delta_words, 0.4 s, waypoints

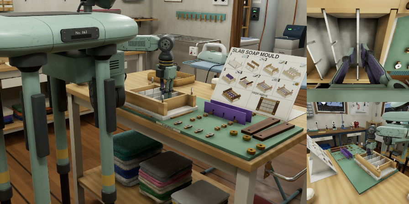R 60 440 1447, 0 100 1, 67 0 -74, 18. Base. Camera 1354, 0 31 95, 100 -1 0

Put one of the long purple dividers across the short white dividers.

R right 15 up 46 near 6 cw 6 B500500500
